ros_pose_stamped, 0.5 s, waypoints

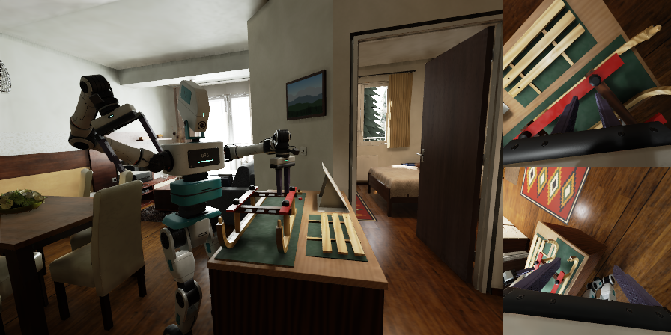R 407 -436 445, 26 32 -91, -60 -69 -42, 128. L 564 136 234, -2 1 -100, -7 -100 0, 42. Base. Camera 1195 -729 504, -69 71 -14, 73 69 -5
right_pose: {position: {x: 0.4075, y: -0.4355, z: 0.4450}, orientation: {x: -0.916, y: 0.340, z: -0.068, w: 0.202}}
right_gripper: {position: 0.1280}
left_pose: {position: {x: 0.5636, y: 0.1356, z: 0.2338}, orientation: {x: -0.999, y: 0.033, z: 0.010, w: 0.003}}
left_gripper: {position: 0.0417}
base: {forward: 0.0000, left: 0.0000, turn_left: 0.000}

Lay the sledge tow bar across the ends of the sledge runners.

right_pose: {position: {x: 0.4074, y: -0.4355, z: 0.4450}, orientation: {x: -0.916, y: 0.340, z: -0.069, w: 0.201}}
left_pose: {position: {x: 0.4315, y: 0.2411, z: 0.2182}, orientation: {x: -0.966, y: -0.251, z: 0.067, w: -0.019}}
left_gripper: {position: 0.0457}
